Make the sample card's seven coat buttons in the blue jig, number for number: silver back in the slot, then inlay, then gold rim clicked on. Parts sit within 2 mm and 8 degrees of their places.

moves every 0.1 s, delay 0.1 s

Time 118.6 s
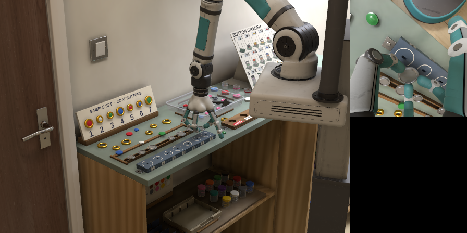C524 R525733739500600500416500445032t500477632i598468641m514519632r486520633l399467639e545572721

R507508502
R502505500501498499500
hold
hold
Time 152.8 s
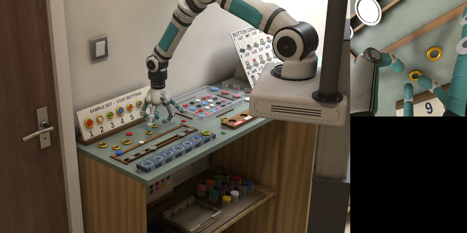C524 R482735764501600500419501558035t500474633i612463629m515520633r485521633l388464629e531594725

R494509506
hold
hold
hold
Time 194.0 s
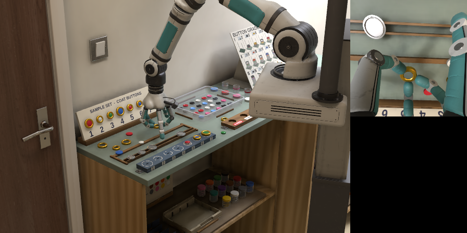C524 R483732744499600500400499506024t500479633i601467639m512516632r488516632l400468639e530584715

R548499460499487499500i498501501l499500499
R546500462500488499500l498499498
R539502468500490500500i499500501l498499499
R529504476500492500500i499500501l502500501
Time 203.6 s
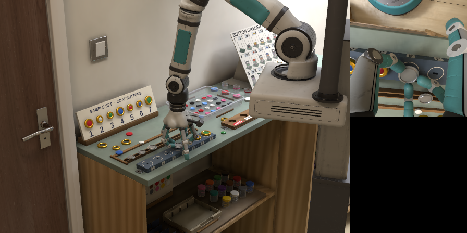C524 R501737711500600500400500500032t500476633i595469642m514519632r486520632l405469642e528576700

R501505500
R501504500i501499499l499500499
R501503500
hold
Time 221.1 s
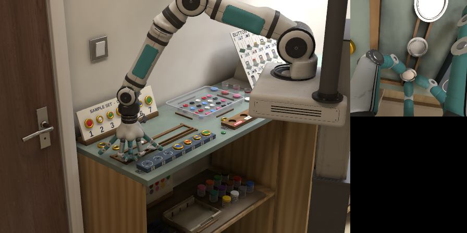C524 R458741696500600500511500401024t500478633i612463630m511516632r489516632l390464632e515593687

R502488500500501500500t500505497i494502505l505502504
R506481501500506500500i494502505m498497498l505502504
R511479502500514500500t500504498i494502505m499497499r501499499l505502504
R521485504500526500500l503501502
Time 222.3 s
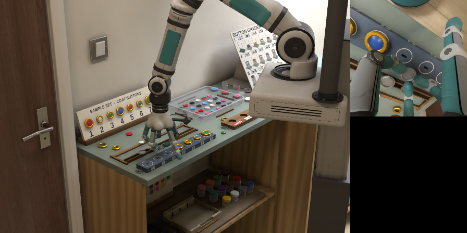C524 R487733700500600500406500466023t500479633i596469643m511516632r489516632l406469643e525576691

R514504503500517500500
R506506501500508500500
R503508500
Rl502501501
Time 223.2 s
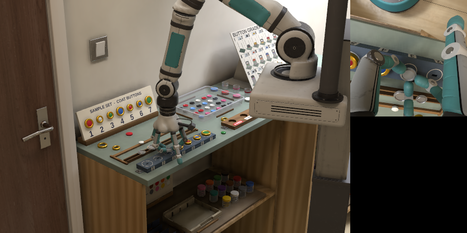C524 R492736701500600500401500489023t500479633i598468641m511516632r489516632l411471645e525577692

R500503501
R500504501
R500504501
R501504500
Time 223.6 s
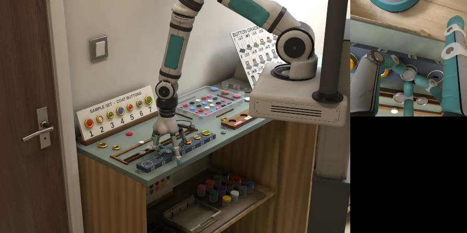C524 R492738701500600500401500489023t500479633i598468641m511516632r489516632l411471645e524578693

R501504500t500504497i503499498m498498498r501499499l498499499
Ri504499497l496499498
Ri505499497l495498497
R501500501m498496498
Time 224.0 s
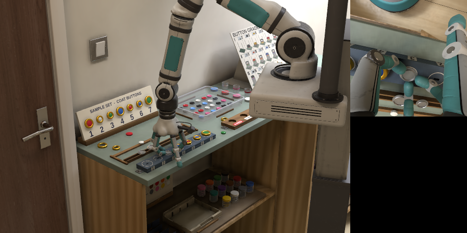C524 R492739701500600500401500489024t500479633i599468640m511517632r489516632l409470644e523580693

Rt500503498m498497498l497499498
Rt500502499m499497499
Rt500501500i499500501m499499500r500499500l501500500
R501499501t500499500m500501500r500501500l502501501
Rr499501500
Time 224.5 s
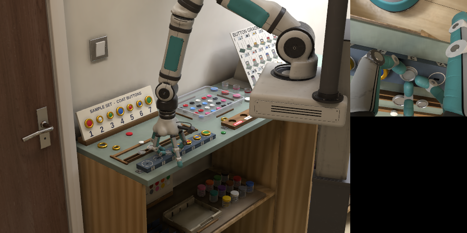C524 R492739701500600500401500489024t500479633i603467638m511516633r489516632l406469642e523580693

R501498501t500499500m501501500
R503493502t500498500m501502500r499502500
R507488505500499500500t500498500i504499497m502503500r498502500l494498497
R516487514500498500500t500498500i505498496m502502500r498502500l487496492
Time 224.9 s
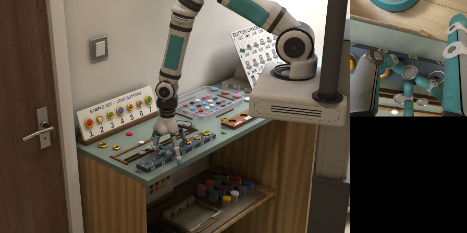C524 R492738701500600500401500489026t500478633i600468640m512518633r488517632l407470643e524579693

R526488524500496501500t500502500i512496489m500498500r500499501l481494487
R538492535500494500500t500503499i510496491m499497499r501498500l487496490
R546497542500493500500t500501500i509497492m500499500r501500500l492497493
R550499545500492500500t500501500m500499500r501500500l498499498
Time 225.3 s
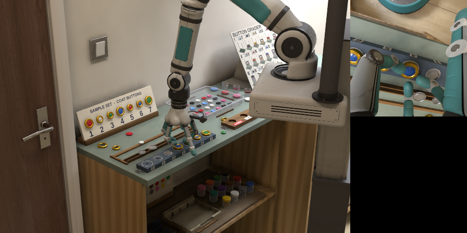C524 R505734713500600500402500482026t500479632i607465634m512517632r487517632l390464632e530573700

R550500546500492500500i504499496l496499496
R550500546500492500500i504499496r500499500l497499497
R550500545500492500500
R550500545501492499500i502499498l497499497
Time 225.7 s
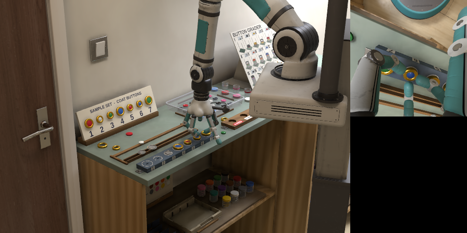C524 R523734730499600499404499472026t500479632i609465633m513517632r488517632l389464631e541572717

R548501543501492499500i502499498
R540506536501494500500
R530512528501495500500i504499496
R518513516
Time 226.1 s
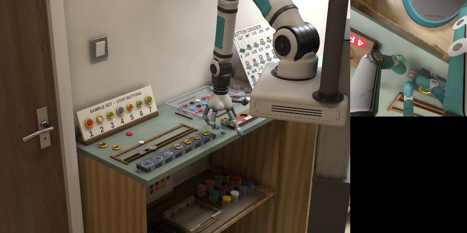C524 R545736749499600500408499461025t500479632i609464633m513517632r488517632l388464630e555572731

R508510506l499500499
R502505501i503499498
R500501500500500500500
Ri503499497l498499498
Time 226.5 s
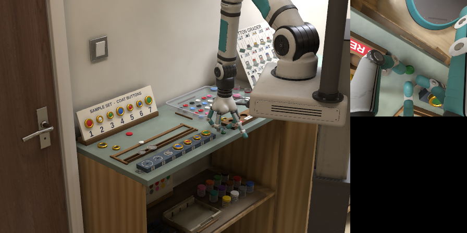C524 R548740752500600500409500459025t500479632i610464632m513517632r488517632l389464631e558577736

R501500499
hold
R501504499l500500499
R502508498t500501500m499499500r501499500
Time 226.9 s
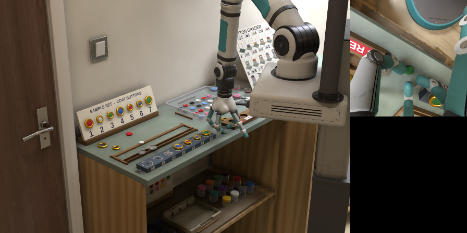C524 R548740752500600500409500459025t500479632i612463629m513517632r488517632l387463629e558577737

R502509498t500501499i499500500m499499499
R501507500t500503498i495502504m498498498r502498498l501500501
R500504500t500502500i501500499m498498500r502498500l496499497
Rt500504501m498497501r503497501
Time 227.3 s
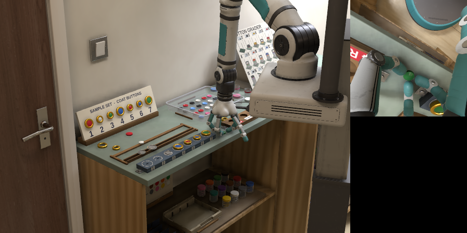C524 R548744752500600500409500459022t500481631i610464631m511515631r489515632l391465633e557580738

R501499499i503499498m498497501r502497501
Rt500504501m497497501r503496501
Rt500500499m499500500r500499500
Rt500502498i498500502m499499498r501498498l499500499
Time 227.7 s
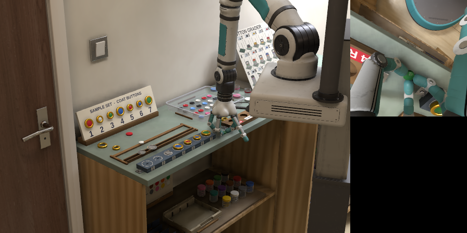C524 R548744752500600500409500459015t500484633i613463629m509513633r491513634l389464631e556580739

Rt500503497i496501504m499498497r502498497l502501502
R500499499i494502506l504501503
R499494498i494502506m499497499l504501504
R496488495500501500500i494502505r501498499l504501503
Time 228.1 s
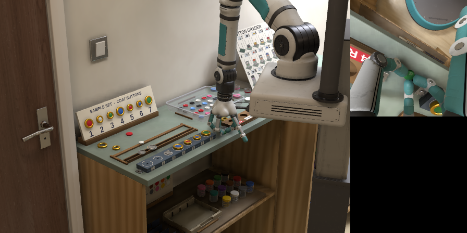C524 R548744752500600500409500459015t500485632i610464632m509513632r492512632l392465633e556580738

R486479486500503500500t500503498i495502504m498497498l506502505
R475474475500505500500t500502499i496502503m499498498l506502505
R464479465500507500500i497501502l504501503
R456488458500508500500m499498499l500500499
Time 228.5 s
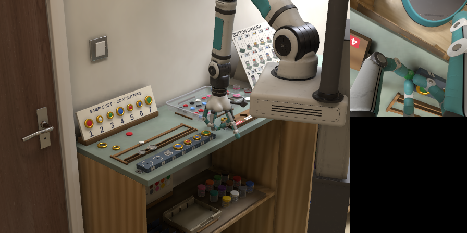C524 R540735744500600500407500464014t500485632i602467638m509512632r492512632l398467639e554573731

R452495455500509500500t500503498i497501502
R451498454500509500500i496501502m498498499l498499499
R451500454499509501500t500504498i495501503m498498498l498499499
R452500454499509501500i495502503m498497498
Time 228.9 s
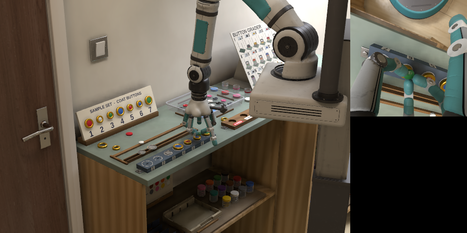C524 R519733725501600501403501477014t500485632i598468640m509512632r491512632l400467640e540571714

R452499455499510501500i494502503
R453500457499509500500l501500500
R461502464500507500500i496501502
R471504473500506501500i497501502
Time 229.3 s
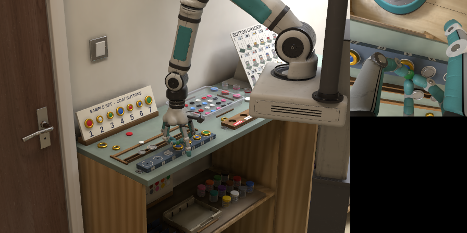C524 R501733708500600500401501489014t500485632i593470643m509513632r491512632l401468641e530573698

R483506485
R494508494
R499508499
R501506501
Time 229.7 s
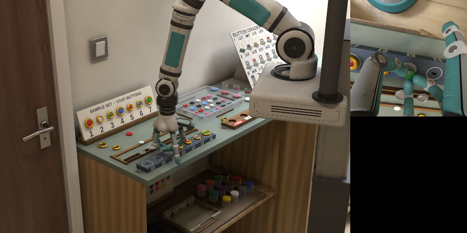C524 R492736700500600501400500494014t500485632i590471645m509513632r491512632l405469643e525577692

R501504501
R501503501
hold
hold
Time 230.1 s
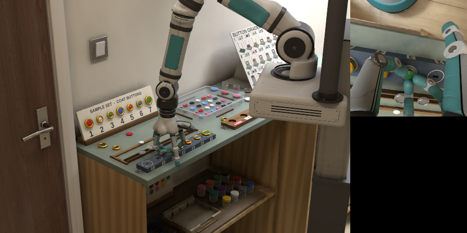C524 R492738701500600500400500494014t500485632i590471645m509513632r491512632l405469643e524579692

Rt500502498i501500499m499498498r501499499l494499496
Ri504499498l493498495
Ri503499498m499498499l496499497
Rt500501500i500499500m500499500r500499500l499499500
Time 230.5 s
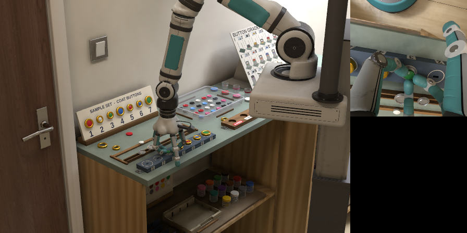C524 R492738701500600500400500494014t500485632i592470644m509512632r491512632l404469642e524579693

R502498501t500500501i497501501m500501500r499500500l501500501
Rt500499500
R501498501t500498500m501501500r499501500l501500501
R502493502499501500500t500496500i508497496m502503500r498503500l494498496
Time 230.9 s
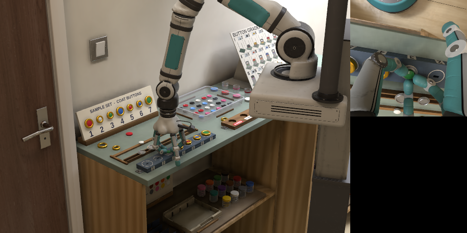C524 R492738701500600500400500494015t500485633i590471645m509513632r491512632l404469643e524578693

R505486505t500498500i513496493m501501500r499502500l492498495
R513477516498502502500t500496500i513496492m502503500r498504500l488496491
R522471529496504503500t500493500i513496491m504505500r496506500l492498494
R530475541493506504500t500493500i511496491m504506500r496506500
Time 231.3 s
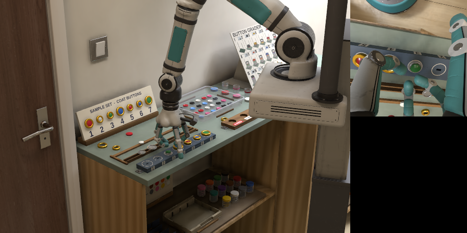C524 R496731705498600498400498496023t500480633i602467638m511515632r489516632l396466637e528573695

R536484548492507504500i508497493l496499496
R539492552492508504500i504499496l496498496
R539497554491508504500i503499498l494498494
R540500554491507504500
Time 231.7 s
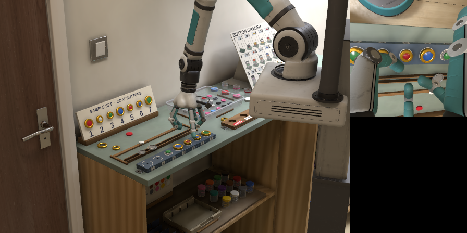C524 R508725723492599488400493507034t500474633i609465633m515520632r485520632l392465633e542567711

R540501553491507503500i503499497
R539500553491507503500
R539500551492507503500
R533502543493506502500i501500499
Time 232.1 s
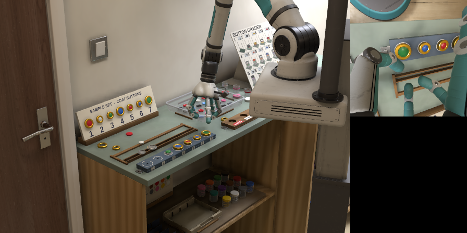C524 R527725749483595474403488520035t500474633i612464630m515521632r485521632l387463629e557570730

R525504533494505501500
R514507519
R506508507499501500500
R502505500
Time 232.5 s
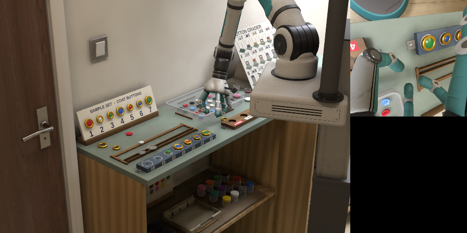C524 R536727760480593468404488527035t500474633i612464629m515521632r485521632l387463629e566576741

hold
R500499499
hold
hold
hold
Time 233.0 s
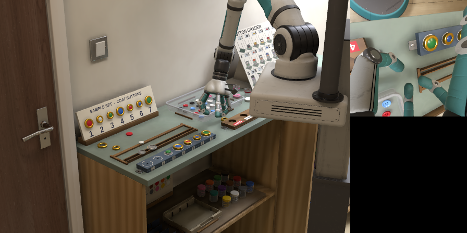C524 R536728761480593468404489527035t500474633i613464629m515521632r485521632l387463629e566578742

hold
R500499498
hold
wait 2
R502503500
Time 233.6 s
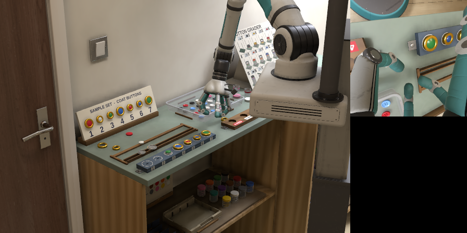C524 R536728761480593468404489527035t500474633i613464629m515521632r485521632l387463629e566577741

R502508500
R501510500
R500509499
R498506495
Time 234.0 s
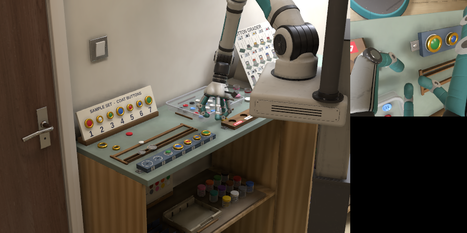C524 R536732761480593468404489527035t500474633i613464629m515521632r485521632l387463629e566580743

R495501490l499500500
R490500483l501500502
R485499478
R482499475l502501502
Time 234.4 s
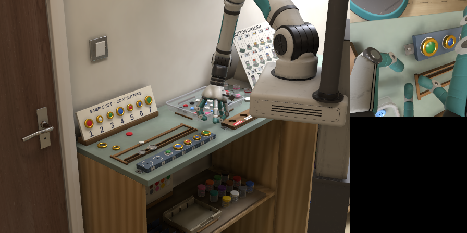C524 R534733757480593468404489527035t500474633i613464629m515521632r485521632l385463627e563580742

R481499473
R482499473l499500499
R483499474
R485499474
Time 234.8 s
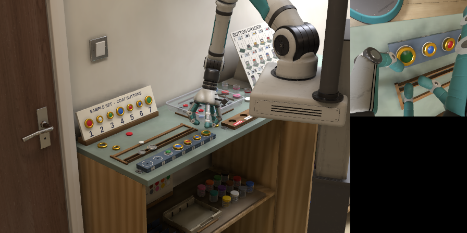C524 R524733745480593468404489527035t500474633i613464629m515521632r485521632l389464631e556579737

R488499474
R494499480
R499499486
hold
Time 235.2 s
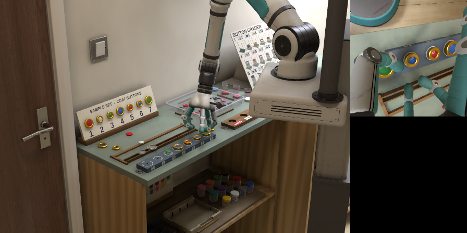C524 R520733736480593468404489527035t500474633i613464629m515521632r485521632l389464631e551577732

R502499499501500500500
R505494506503499499500
R509490513506498498500
R516490525511496495500
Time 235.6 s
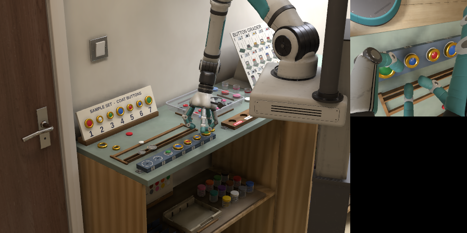C524 R521732736481593470404489526035t500474633i613464629m515521632r485521632l389464631e551576731

R523495534515493492500
R524500535515493491500
R522505532514494492500
R518510527512495493500
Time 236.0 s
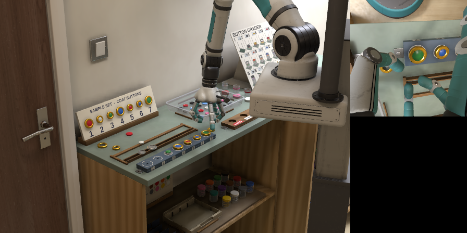C524 R529730749492599487402494517035t500474633i613464629m515521632r485521632l389464631e555572730

R513518519509496495500
R508521511505497497500
R504516505
R502509501501500499500
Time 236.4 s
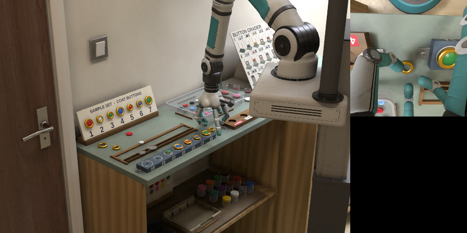C524 R535738758500600499400500510035t500474633i613464629m515521632r485521632l389464631e553577734

hold
hold
hold
R501504500
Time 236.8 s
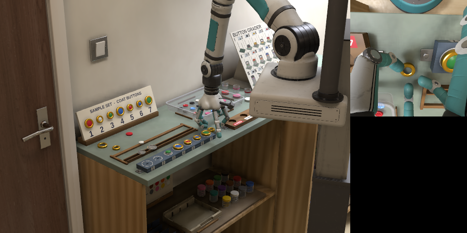C524 R535739758500600500400500510035t500474633i613464629m515521632r485521632l389464631e552579735

R501508501t500502500m499499500r501499500l499499498
R502509500t500502499i499500501r501499499l499499499
R501507500t500501500i501500500r500499500l498499498
R501504499t500504500m498497500r502497500
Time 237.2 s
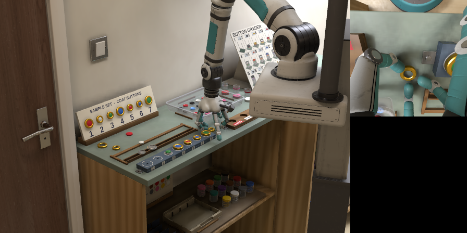C524 R535742759500600500400500510033t500476632i613464629m514520632r486520632l390464632e552581736

Rm497496500r502496500
Rt500504500r503496500
Rt500504500m497496500r503496500
Rt500501499i501499499m500499499r501500499
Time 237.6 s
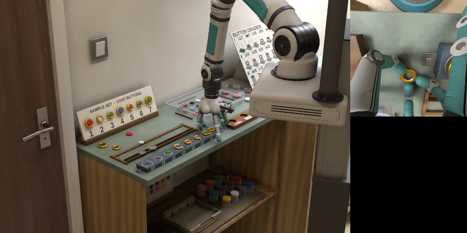C524 R536743759500600500400500510026t500479633i612464630m512517633r487517633l388463630e551582737

Rt500502498i499500501m499498498r501498498l502501502
Ri495501504l505502505
Rt500503498i493502506m498498498r502497498l507502506
R500494498i494502505m498498499l507502505
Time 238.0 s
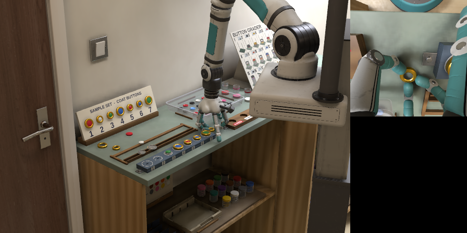C524 R536743759500600500400500510025t500480632i609465633m512516632r487517632l391465633e551582737

R497487494i494502505l505502504
R489478484i495502504l505502504
R481474472500498500500l506502504
R472479460i499500500l504501503
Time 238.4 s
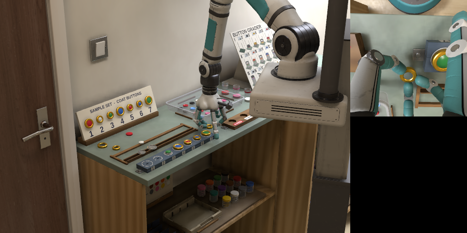C524 R532737754500600500400500510025t500480632i602467638m512516632r488517632l398467638e551578733

R465487452500498501500
R462494449500497501500i499500501l502501501
R463498448500497500500i495502503l500501500
R463499448500497500500i496502503
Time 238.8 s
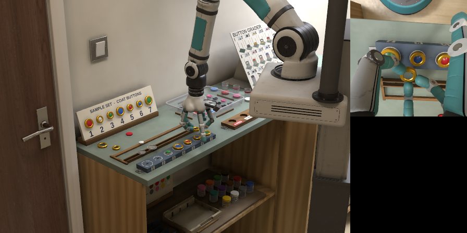C524 R519732737500600500400500506025t500480632i602467638m512516632r488517632l401468641e542572718

R462499448499497501500i501500499l502500501
R462500449499497501500
R464500451499498500500
R470502459499498500500
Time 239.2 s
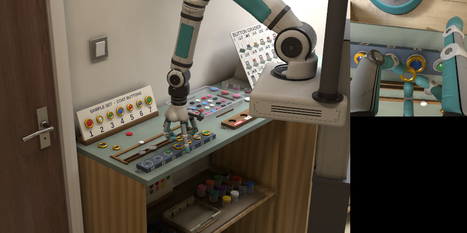C524 R501732712500600501400500502025t500480632i597469642m512516632r488517632l403468642e532572702

R478504469
R488507483499499501500
R496508494
R500505500
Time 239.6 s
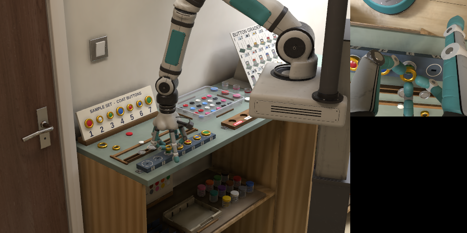C524 R492734700500600500400500500025t500480632i598468641m512516632r488517632l404468642e526575692

hold
hold
hold
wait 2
R502499502
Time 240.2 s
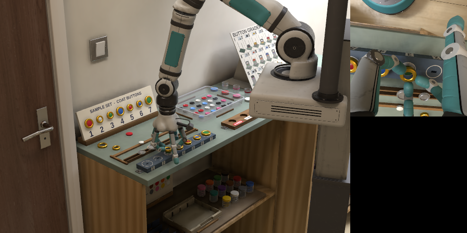C524 R492735700500600500400500500025t500480632i598468641m512516632r488517632l404468642e525576692

hold
hold
hold
R501500500
R501502500
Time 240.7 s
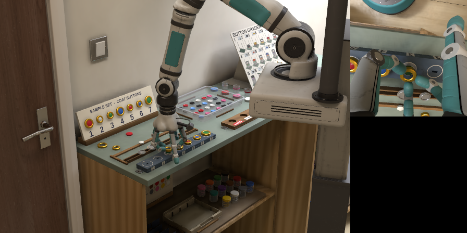C524 R492735701500600500400500500025t500480632i598468641m512516632r488517632l404468642e525576693

R501503500
R501504500
R501504500
R501503500
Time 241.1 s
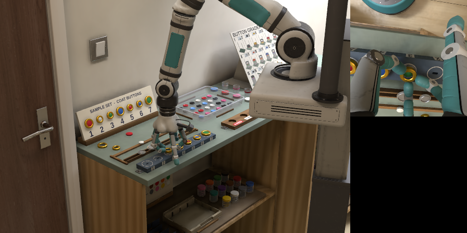C524 R492736701500600500400500500025t500480632i598468641m512516632r488517632l404468642e524578693

R501502501
hold
hold
R501502500t500504498i504499497m497497498r502496497l502501501
